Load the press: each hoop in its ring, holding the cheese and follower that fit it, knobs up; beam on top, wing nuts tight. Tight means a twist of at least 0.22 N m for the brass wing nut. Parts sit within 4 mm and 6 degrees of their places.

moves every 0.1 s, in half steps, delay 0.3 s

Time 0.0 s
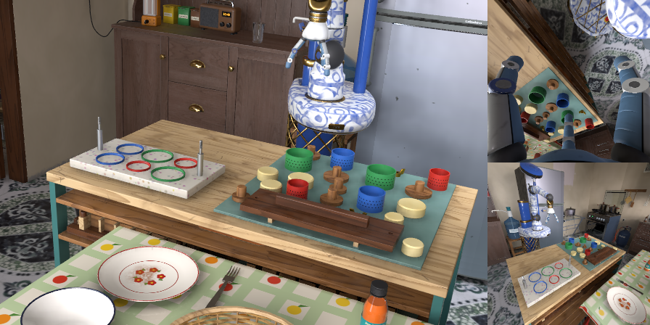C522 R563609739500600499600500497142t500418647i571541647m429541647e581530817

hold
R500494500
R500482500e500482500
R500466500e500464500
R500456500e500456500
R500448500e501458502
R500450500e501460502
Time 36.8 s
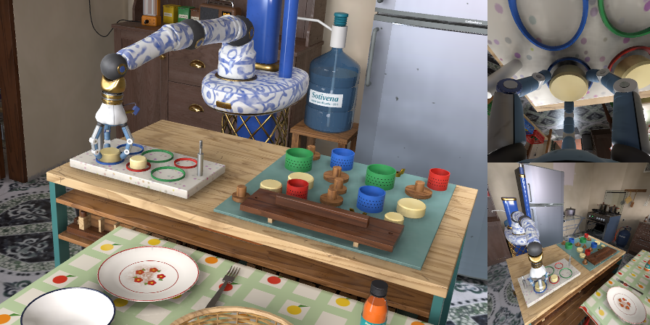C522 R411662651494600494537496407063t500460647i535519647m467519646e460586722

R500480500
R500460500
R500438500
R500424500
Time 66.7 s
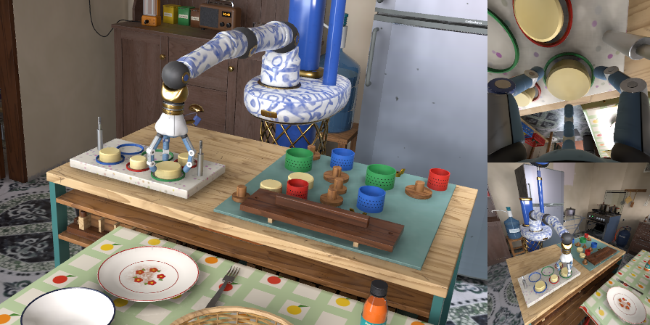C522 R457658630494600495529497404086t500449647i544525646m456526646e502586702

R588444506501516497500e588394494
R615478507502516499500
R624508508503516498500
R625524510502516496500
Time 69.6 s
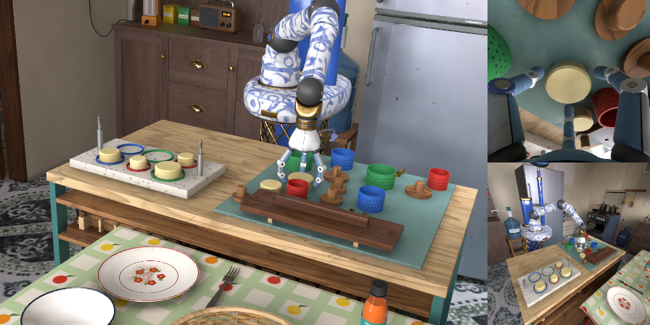C522 R550666636500600499483499401086t500449647i544525646m456526646e562561704

hold
Rt500505500
Rt500505500i496497500m504497500
Rt500505500i496497500m504497500
Rt500505500i496497500
Rt500501500i496498500m504498500
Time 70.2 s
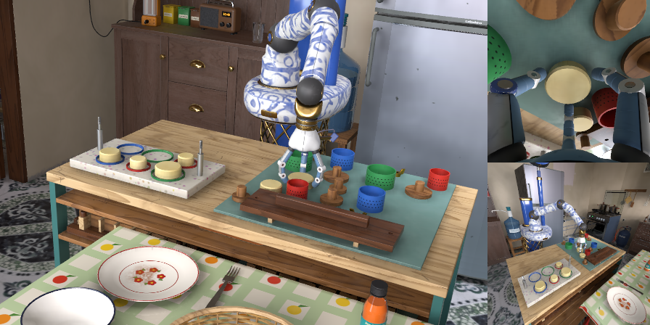C522 R550666636500600499483499402077t500453647i540524646m460523646e562561704

Rt500503500m503498500
Rt500507499i492495499m508495499
Rt500511497i487493497m513493497
R498488501i487492497m513492497
R498468501t500510498
R486446504
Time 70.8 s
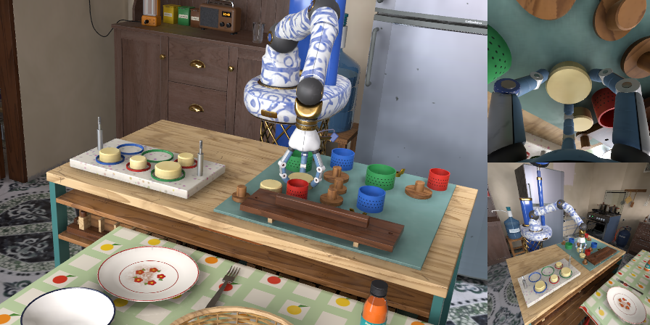C522 R550666636500600499483499402069t500457647i537522647m463521646e562561704

R465432509500502500500e490460517
R435438515502504499500e478462515
R406460525e461466510
R386480528500504500500
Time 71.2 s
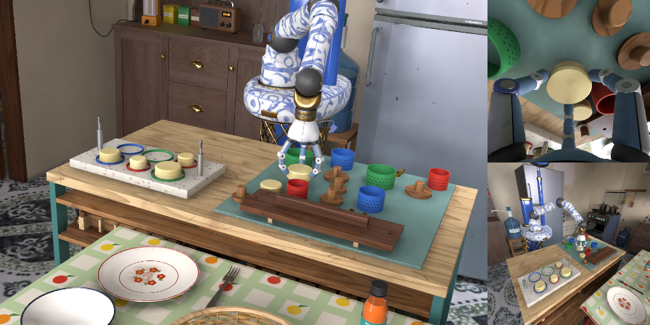C522 R548658637500600499483499402068t500458646i537521647m464521646e561556706

R380490530
R381496532501504502500
R380498530501504502500
R379500531
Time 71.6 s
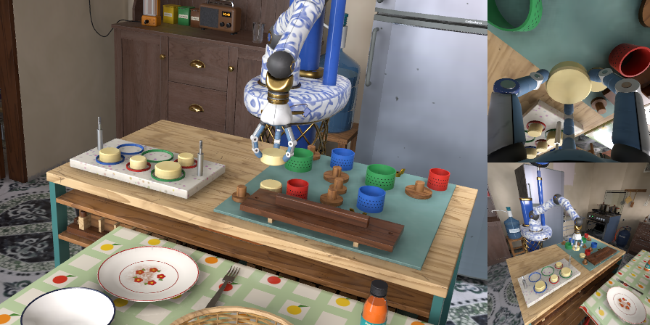C522 R527650642501600499480499402068t500458646i537521647m464521646e553549709

R379498531500504500500
R381498532e439508495
R383498530500504500500e441514494
R380500530501504502500
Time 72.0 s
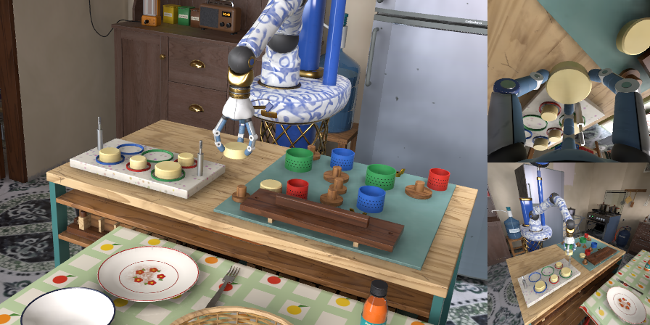C522 R500650648500600499477499403068t500458646i537521647m464521646e539547708

R380498530501504502500
R383500530
R389502529498504501500
R404508526
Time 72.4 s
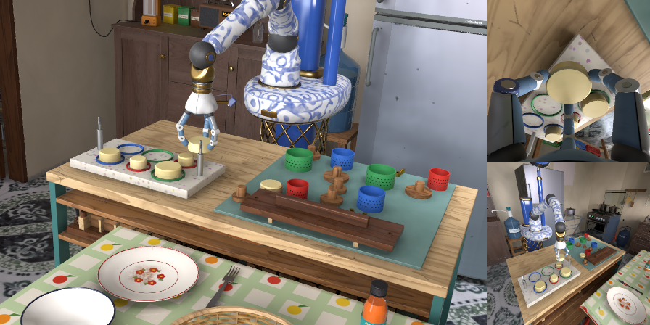C522 R473650655500600500474500403068t500458646i537521647m464521646e525549707

R421518522
R444526514500502500500
R468528507
R488522503
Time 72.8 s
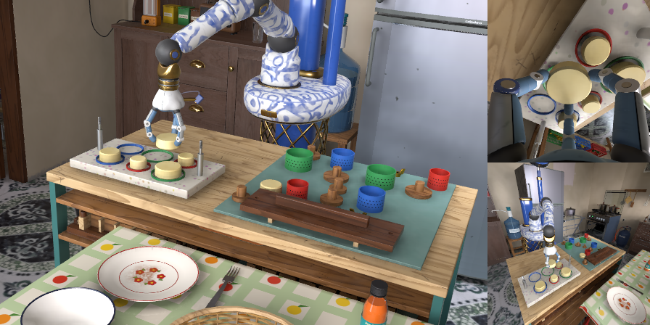C522 R450652661500600500472500404068t500458646i537521647m464521646e509555709

R497512502
hold
R500500500
hold
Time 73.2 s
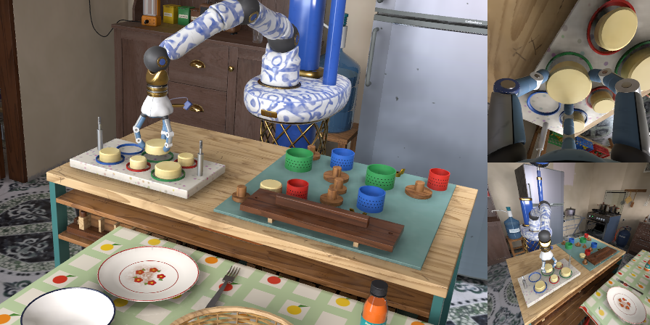C522 R444657663501600500471500404068t500458646i537521647m464521646e502562709

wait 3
R499506498
R501514497
R501516497
R500512500
R498506501499500498500
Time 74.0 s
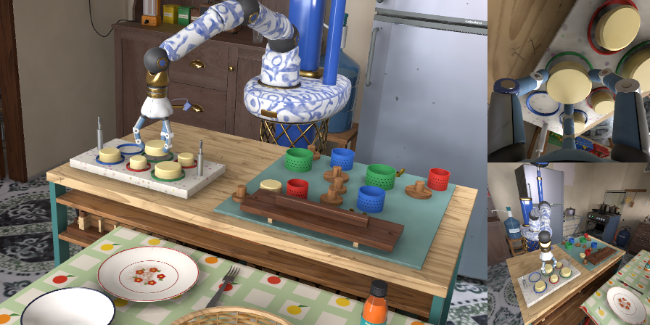C522 R444658662501600500472500404068t500458646i537521647m464521646e502562709

R500502500
hold
hold
Rt500507499i491494498m509494498
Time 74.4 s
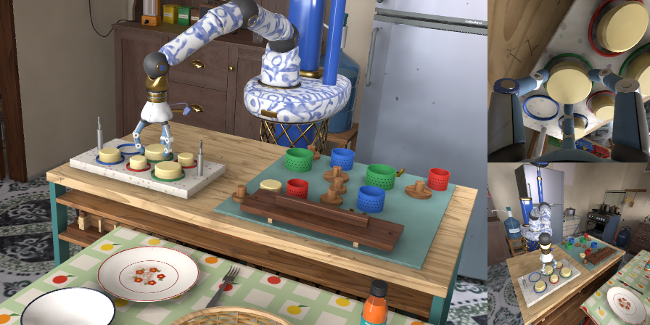C522 R444661662501600499472500404068t500458646i537521647m464521646e501564708

Rt500502500i497498500m503498500
Rt500499500i501500500m499500500
Rt500499500i501501500m499501500
Rt500499500i501501500m498501500
Rt500498500i502501500m498501500
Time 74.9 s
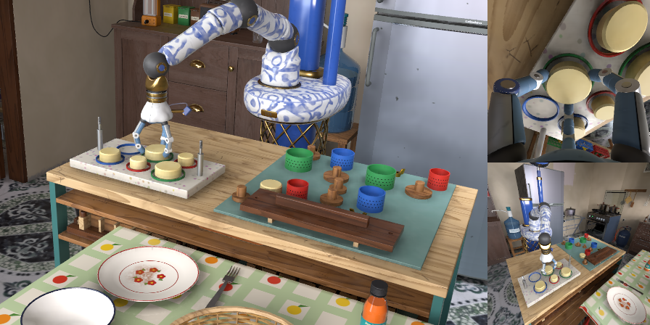C522 R444661662501600499472500404069t500457647i537521647m464521646e501564708

Rt500494500i505503500m495503500
Rt500493500i505503500m494503500
Rt500495500m495503500
Rt500498500
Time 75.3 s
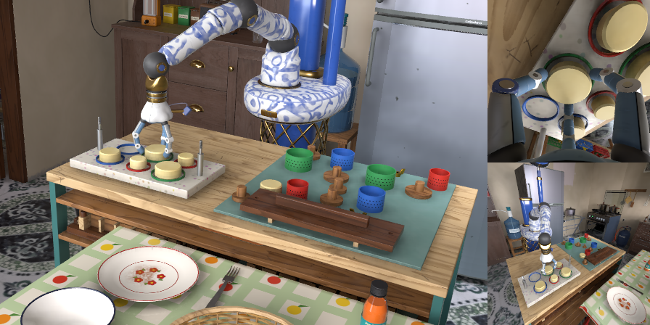C522 R444661662501600499472500404074t500455647i539522647m461522646e501564708

R500498500i501501500
R500488500
R500476500e509492499
R501472502
R501474502
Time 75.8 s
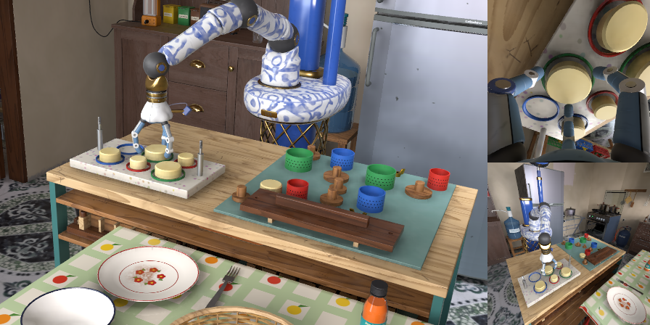C522 R444661662501600499472500404085t500449647i543525647m456525646e501564708

R498484501
hold
R500500500
hold
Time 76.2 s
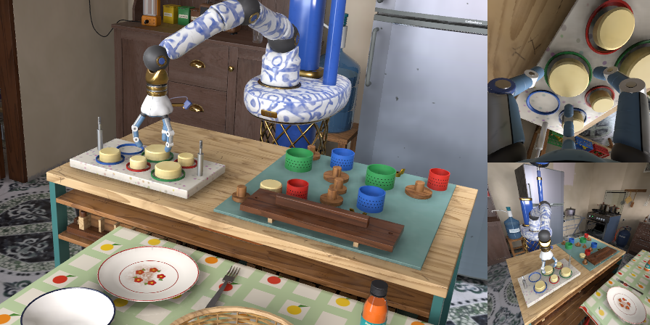C522 R444656662501600499472499404085t500449647i544525647m456525646e502562709

R500496500t500503500i498499500m503499500
R500478500t500505500i496498500m505498500
R502456499
R514436493500504500500t500502500m502498500
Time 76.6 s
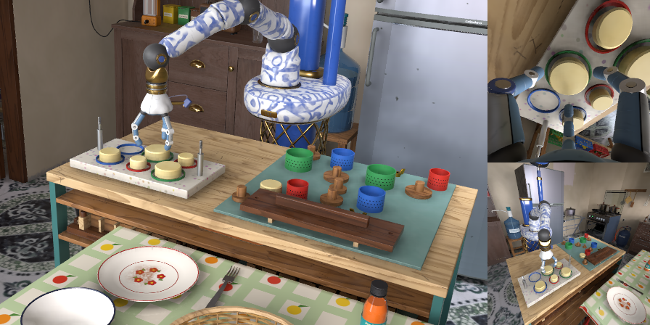C522 R444655662501600499472500404085t500449647i544525647m456525646e502561709

R533424485500506500500t500506499i493496499m507496499
R564438469500508500500t500502500i498499500m502499500
R592460455500508500500t500506499i493496499m507496499
R607480447500508500500t500499500i502501500m498501500
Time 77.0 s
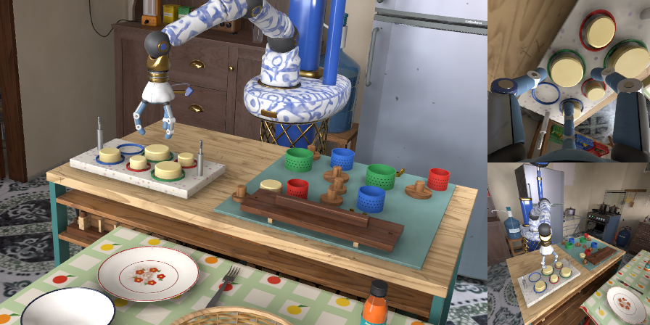C522 R446644661501600499470499405077t500453647i540523647m460523646e504557710

R611494447500510500500e569492485
R610500448499510498500m496502501e566500484
R611502447501508497500
R611502447499508498500
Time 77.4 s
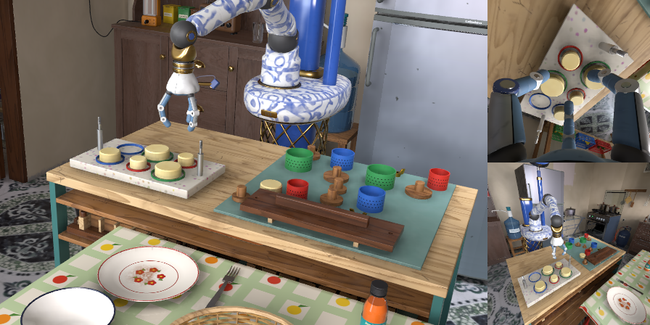C522 R466636651501600498464499407068t500457646i536521646m464521646e516549710

R611502447500508500500
R611500447500508500500
R611502447499510498500
R610506448499510498500
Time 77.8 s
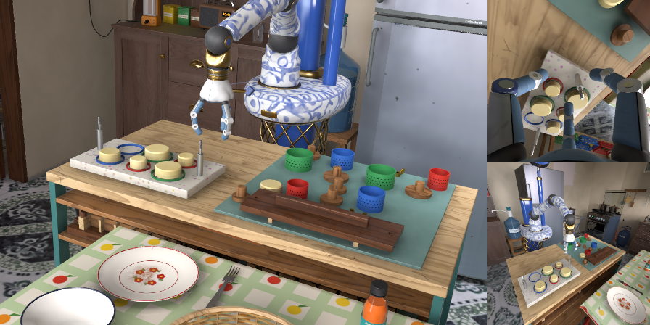C522 R491637639501600498457499410073t500456646i539522646m461523647e530550707

R607512447497508499500
R591536456497508499500e540546480
R571558466499508498500
R543570481499506498500
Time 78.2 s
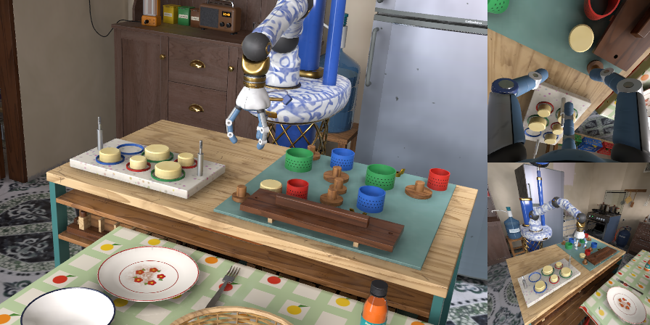C522 R516638628501600498451499413073t500456646i539522646m461523647e541555704

R516570492499504498500
R502556499
R498538501497502499500
R498520501
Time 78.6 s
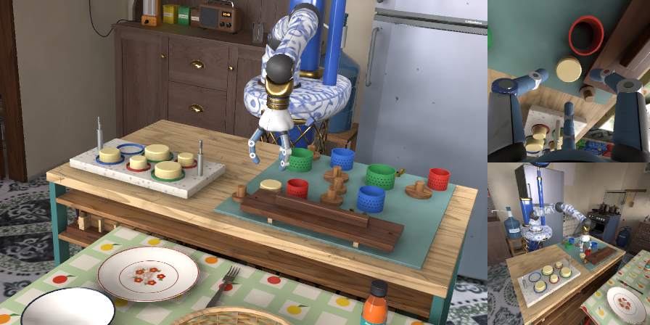C522 R530651622502600498446499416074t500456646i539522646m461523647e548565699

R500508500
hold
hold
hold
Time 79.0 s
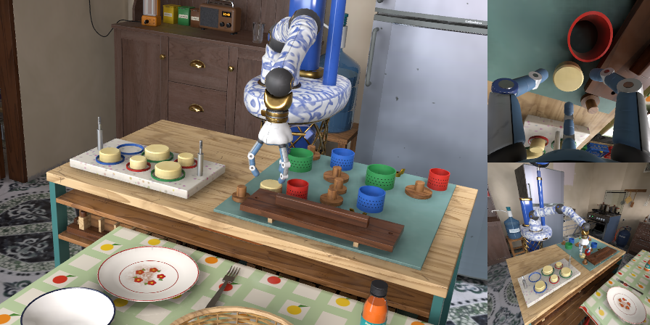C522 R530658621502600497445498416074t500456646i539522646m461523647e548569698

hold
R496518501
R493534500
R496536501
R498530501
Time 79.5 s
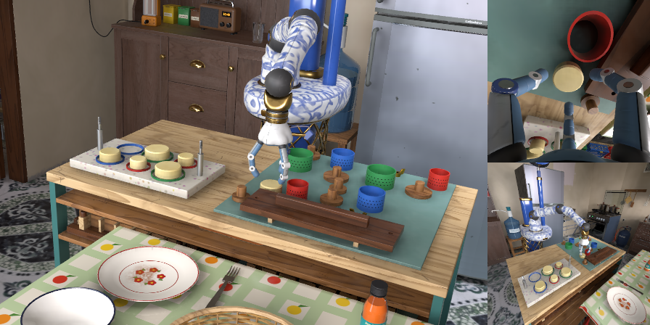C522 R529659621502600496445498416074t500456646i539522646m461523647e548569698

R498516501
hold
hold
hold
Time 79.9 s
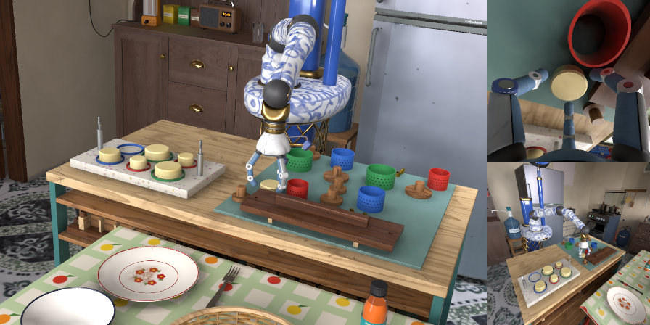C522 R529666622502600497445498416074t500456646i539522646m461523647e547573697

Rt500505500i496498500m504497500
hold
Ri496497500m504497500
Rt500504500i496497500m505498500
Rt500504500i496498500m505498500
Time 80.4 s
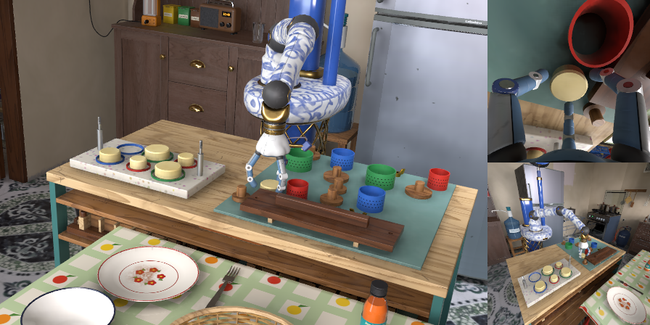C522 R529666622502600496445498416070t500458646i537522646m462522647e547574697

Rt500504500i496498500m505498500
Rt500504500i496498500m505497500
Rt500499500i500499500m501499500
Rt500503499i495497499m505497498
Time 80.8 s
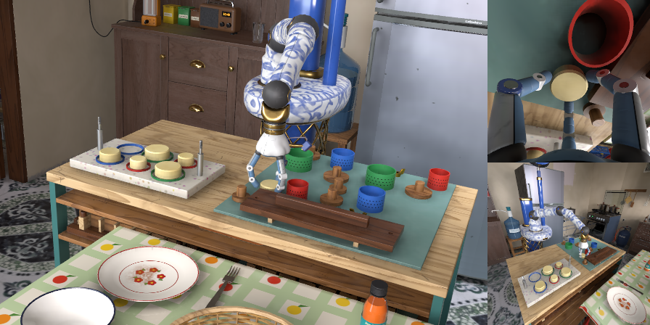C522 R529666622502600496445498416060t500463646i533519646m468519647e547574697

Rt500508498i490494497m510494497
Rt500511497i486493496m513493496
Ri487493496
R500488500m512493496
R500466500
R500440500500502500500
R500416500500506500500
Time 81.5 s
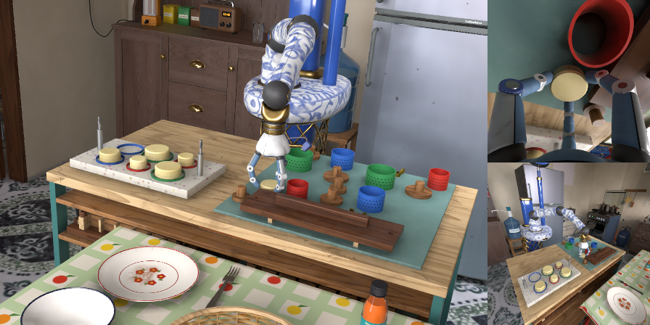C522 R529666622502600497445498416056t500464646i531518646m470518646e547574697

R498398501500510500500
R495384503500510500500e504452517
R475390512503510501500
R441414530503512501500
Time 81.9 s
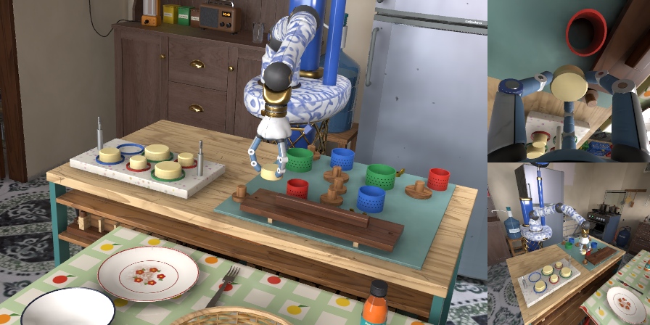C522 R528651621502600496443498418055t500464646i531518646m470518646e547567699

R408448543500512500500
R392480551500512500500
R387502554500512500500
R387508554500512500500
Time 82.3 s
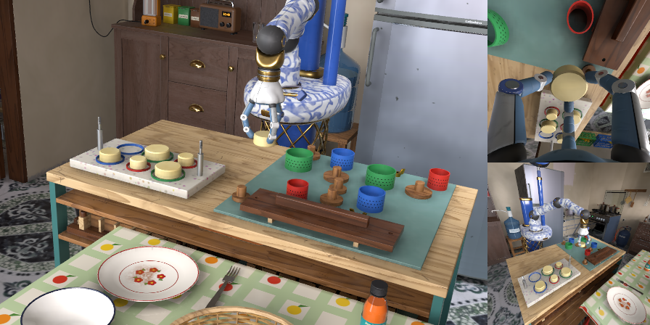C522 R519630626501600496436498423055t500464646i531518646m470518646e545556703

R387506554501512502500i489492497e457492507
R387508554503512501500e455500504
R389508553500512500500e447500504
R387508554500512500500e444502506
